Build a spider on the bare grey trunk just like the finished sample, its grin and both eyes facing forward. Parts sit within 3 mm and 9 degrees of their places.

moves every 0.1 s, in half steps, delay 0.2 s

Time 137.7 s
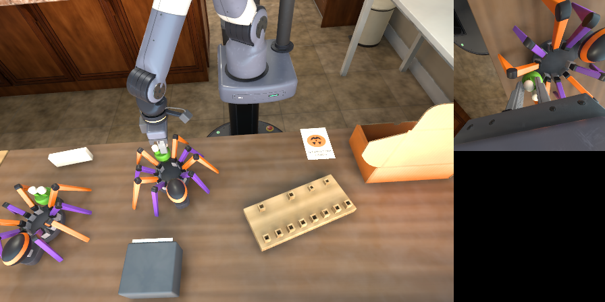C554 R440653366490600498516500401025e478531412

R501446493477546502540
R503448492469562500540
R504450489464574495533
R503454488464576491500
R503456488467574487500
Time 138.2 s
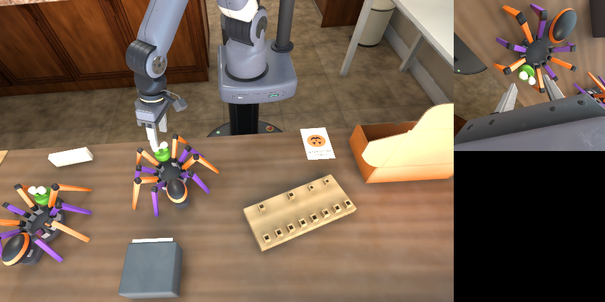C554 R441637363485597480469476408065e486523425

R502464490472564484500
R501470493480552485500
R500480496488536488500
R501488497492520493500
R499494498
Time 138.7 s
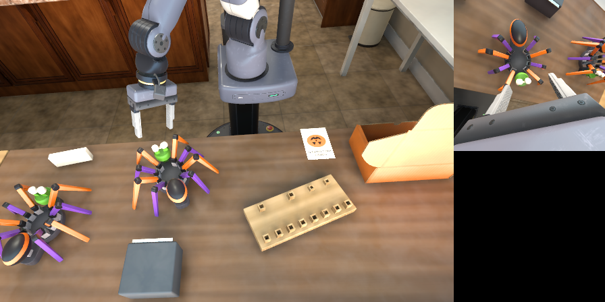C554 R441628361482593468424466445080e491520432

R500496500500502500500
hold
hold
hold
R501502502500504500500
R501504502499510498500
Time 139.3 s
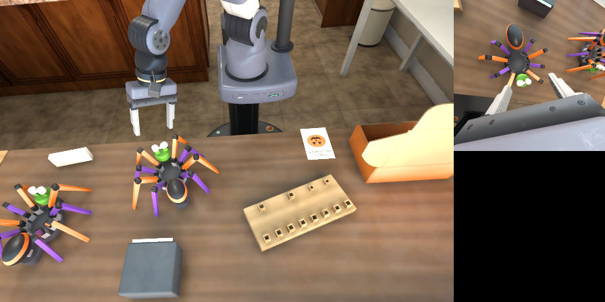C554 R441627361482593467421466448080e491519433

R499506503498522496500
R498510505496536495460
R498512505494548496460
R498514505493558495460
R499516507491562495467
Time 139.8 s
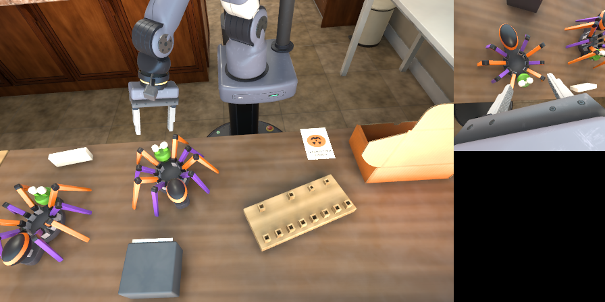C554 R441629362476592470410467471065e491520432

R499518507489564496500
R499520507488564497500
R499522507485564501500
R499522507483564502500
R499520507481564502500
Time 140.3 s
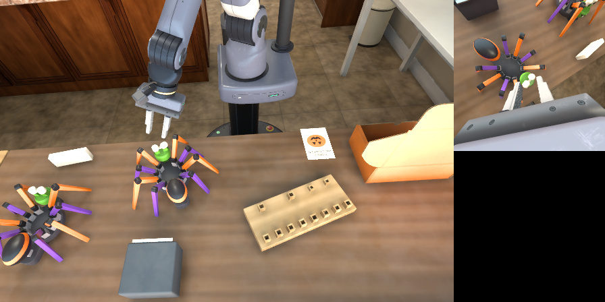C554 R441634363465591478408470524032e491521428

R497518508481562502500
R497518508480562505500
R497518508478560509500
R499518507476558509500
R499514507478550509500
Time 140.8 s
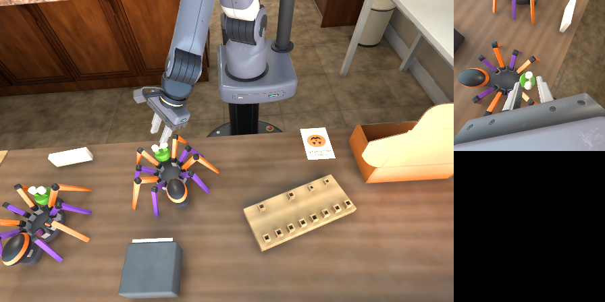C554 R440639365450586487438476575032e491523422

R498512505481540507500
R499510503487528504500
R499508503493516503500
R501504502496506502500
hold
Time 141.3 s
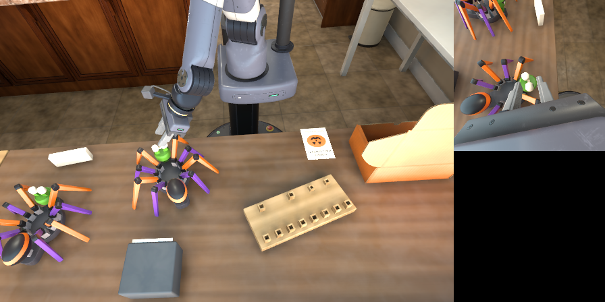C554 R440643366441580493472488595032e491526415

hold
hold
R499506498
R501512497500502500500
R503518496
R502520499
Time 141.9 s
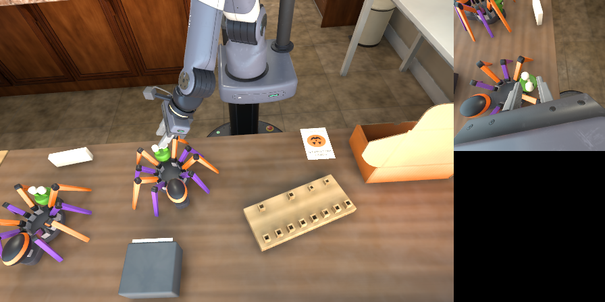C554 R440645366441580493474488596032e491527413

R501520502
R499518503
R499514503
R501506502500500500468
R501502502
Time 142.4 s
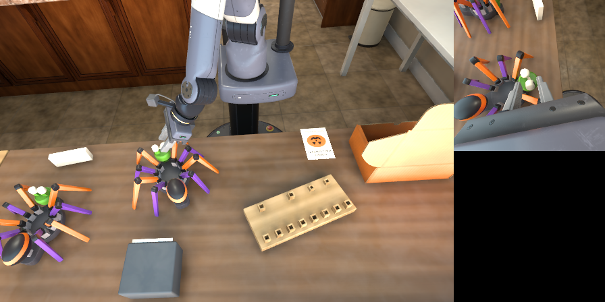C554 R440650365440580493474488596032e490529409

hold
hold
hold
hold
hold
hold
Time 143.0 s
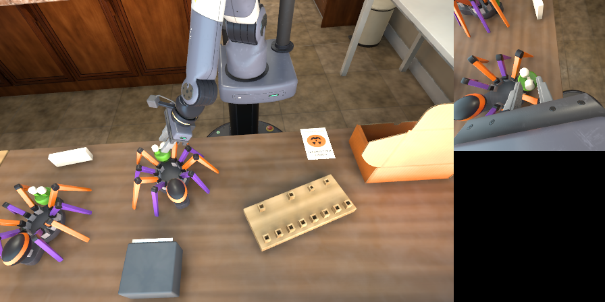C554 R440650365441580494474488596026e490530408

hold
hold
R500478500
R500458500
R500456500500500496500
R498466501501500493500
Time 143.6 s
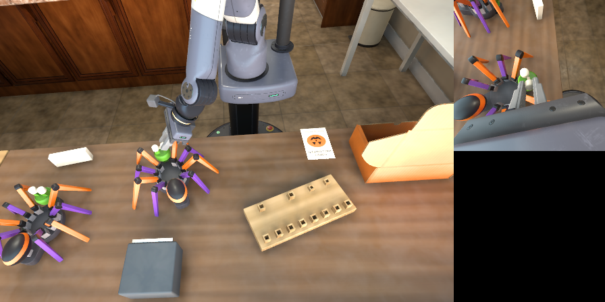C554 R440647365440580494474488596017e491528412

R499476503503498483500
R501484502505498473500
R500492500508496465500
R500496500509496458500
R502500499509496454500
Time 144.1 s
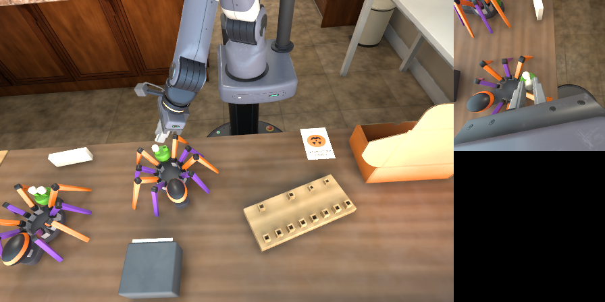C554 R440640366454589495471490595017e490524419

R502504499511494453500
R502506499511494455500
R504508498511494455500
R504508500511494455500
R503510501511496455500
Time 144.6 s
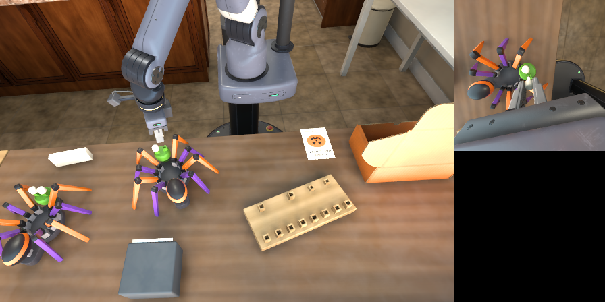C554 R440641365490599503464494593017e482527417

R501512502510496462500
R501514502509496469500
R501512502506498480500
R501512502504500489500
R501510502
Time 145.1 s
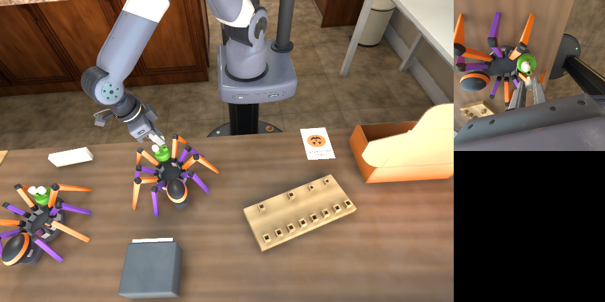C554 R441644365527595513458499591017e469537409

R502508499502500499500
R500504500
R501502502
hold
hold
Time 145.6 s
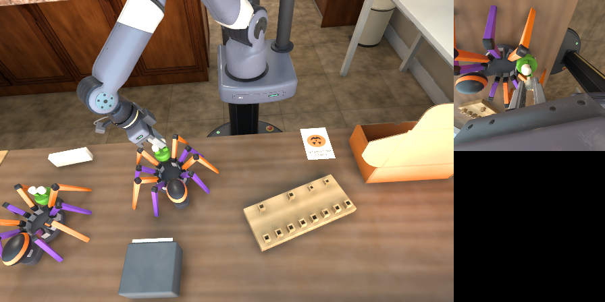C554 R441646365532593515458500591017e466540407

hold
R499502503500502496500
R499504503498504492500
R499508503
R499510503501500497500
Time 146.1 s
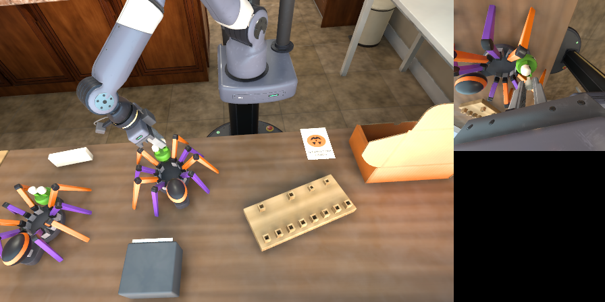C554 R441647366535593514460501591017e465541407

R501510502
R500510500500500500500
R501510502
R501510502
R501506502
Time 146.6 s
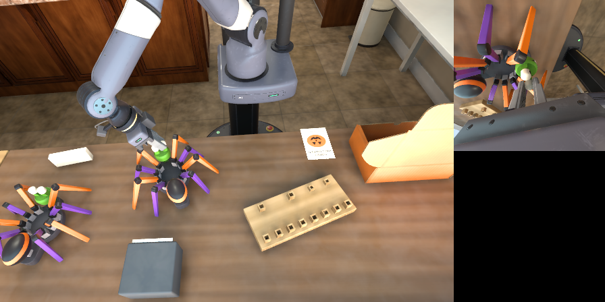C554 R441650366536592515460501592017e463542406

R502504499
hold
R500504500
hold
hold
R501504502498500501510
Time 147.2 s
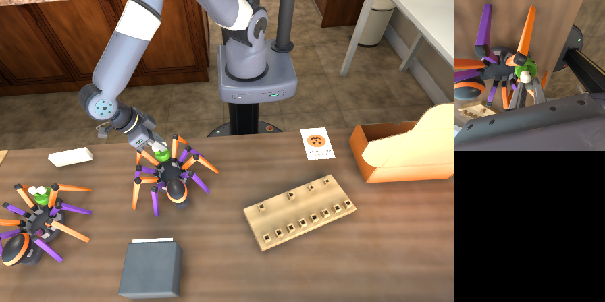C554 R441651366537592515460501592017e463543405

R501504502498500501509
hold
hold
hold
hold
R500486500
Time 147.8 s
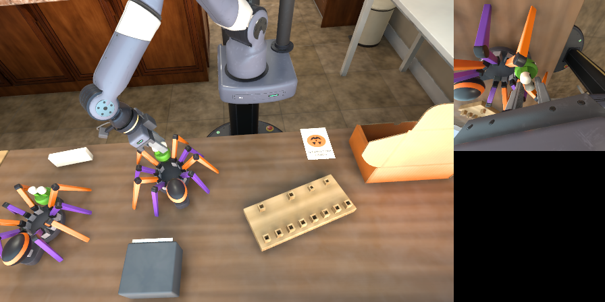C554 R441651366536592514460502592026e463543406

R502474499
R504468498497500504500
R506468499492498511540
R513466498481494520540
R522466494472492529540
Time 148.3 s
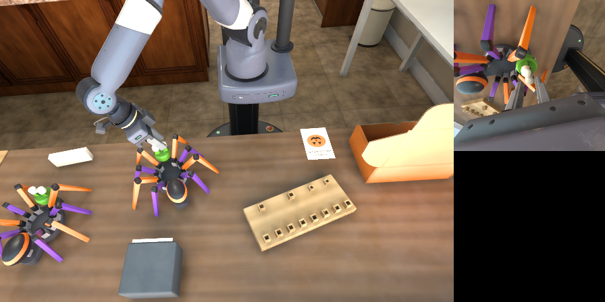C554 R441645365533594512459503591032e466539409

R529466491467490538539
R530466488465486542500
R533462486466484541500
R534464488471484536500
R533466486475484530500
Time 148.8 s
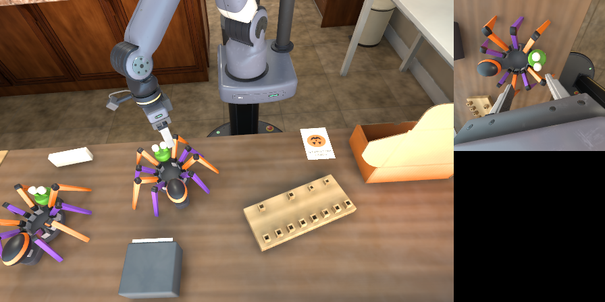C554 R448636362500599485446513583077e485523424

R531468487481486525500
R528474489487488519500
R522478491493488512500
R513484494496492506500
R507490497499496503500
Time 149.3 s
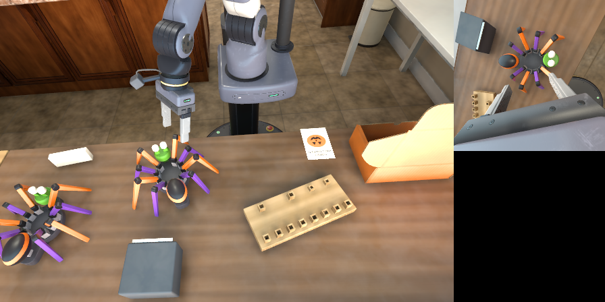C554 R457628359482593468433513573080e496518434

hold
hold
R500500500500500500500
hold
hold
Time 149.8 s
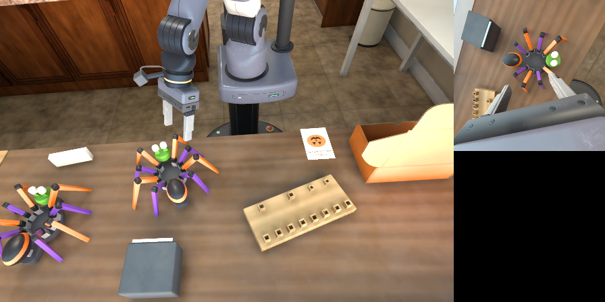C554 R458627358482593467432512572080e497518435

hold
hold
hold
hold
hold
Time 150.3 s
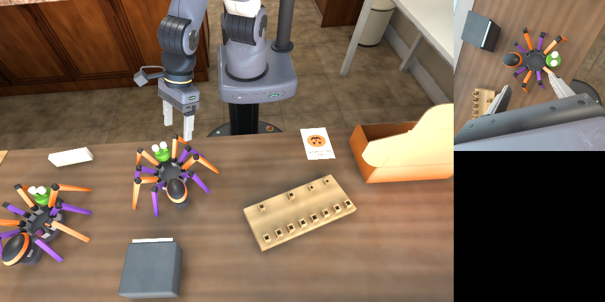C554 R458627358482593467432512572080e497518435

done
